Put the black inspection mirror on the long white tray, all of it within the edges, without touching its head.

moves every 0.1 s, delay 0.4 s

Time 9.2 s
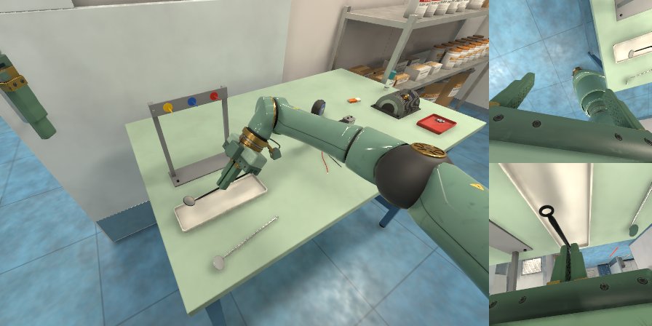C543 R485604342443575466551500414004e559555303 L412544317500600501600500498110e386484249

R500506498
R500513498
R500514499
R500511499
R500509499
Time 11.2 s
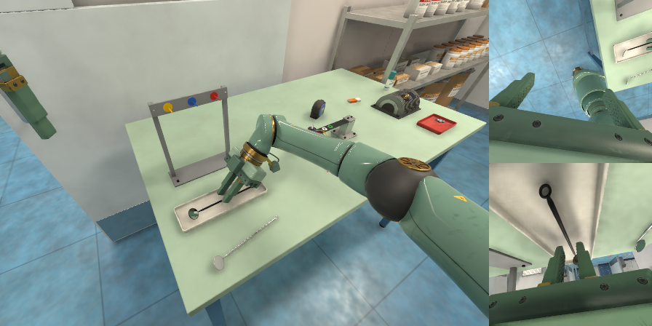C543 R485609341443575466551501414020e558558302 L412544317500600501600500498110e386484249

R507475488499499500500
R503489494
hold
hold
hold
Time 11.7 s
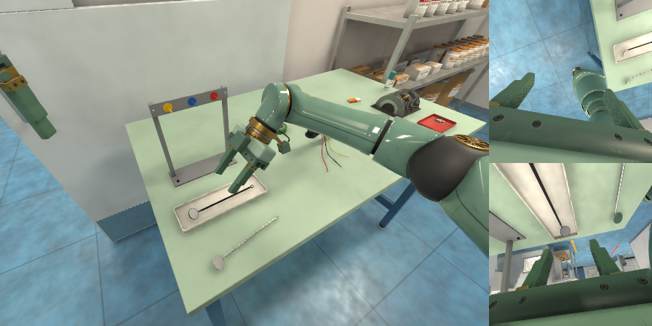C543 R488590335443575467551500414060e571549303 L412544317500600501600500498110e386484249

hold
hold
hold
hold
hold
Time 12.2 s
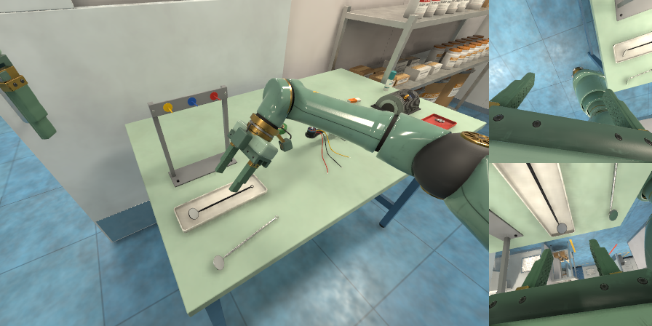C543 R488589335443575466551500414060e571549303 L412544317500600501600500498110e386484249

hold
hold
hold
hold
hold
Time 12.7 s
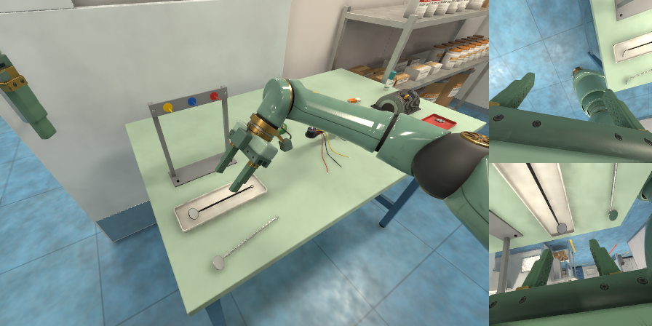C543 R488589335443575466551500414060e571549303 L412544317500600501600500498110e386484249

done
